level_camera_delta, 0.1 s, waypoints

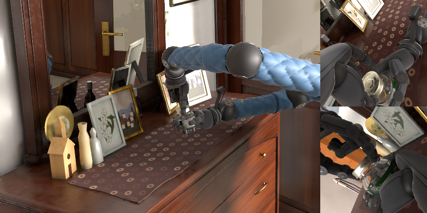R 56 577 1644, -24 -6 -97, -97 12 23, 18, tips 20 33 119, 26 77 122, 6 59 119, -14 43 57. L 55 532 1675, 17 99 -2, 15 -5 -99, 21, tips 3 -23 121, 26 -76 123, 6 -45 64, -14 -43 56. Camera 688, -2 30 95, 100 5 0

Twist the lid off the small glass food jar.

R502500494504505505485t503536481i499479498m500494498r500499500 L486502498499494502486t519452477i495553472m500501501r500500500
